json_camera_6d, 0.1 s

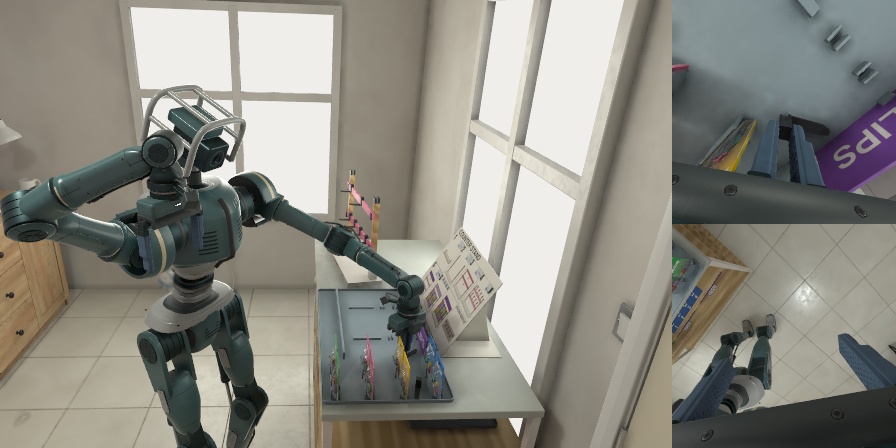R -318 57 938, -3 92 38, -52 31 -79, 110. L 206 373 1436, -3 92 38, 83 -19 53, 13. Base. Camera 933, 3 -92 -38
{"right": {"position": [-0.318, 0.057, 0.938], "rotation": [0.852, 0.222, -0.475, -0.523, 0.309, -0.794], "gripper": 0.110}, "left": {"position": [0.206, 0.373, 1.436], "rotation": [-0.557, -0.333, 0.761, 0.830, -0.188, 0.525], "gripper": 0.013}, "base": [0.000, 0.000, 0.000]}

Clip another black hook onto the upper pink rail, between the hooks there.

{"right": {"position": [-0.318, 0.057, 0.938], "rotation": [0.852, 0.222, -0.475, -0.523, 0.309, -0.794], "gripper": 0.110}, "left": {"position": [0.206, 0.371, 1.436], "rotation": [-0.557, -0.333, 0.760, 0.830, -0.188, 0.526], "gripper": 0.000}, "base": [0.000, 0.000, 0.000]}
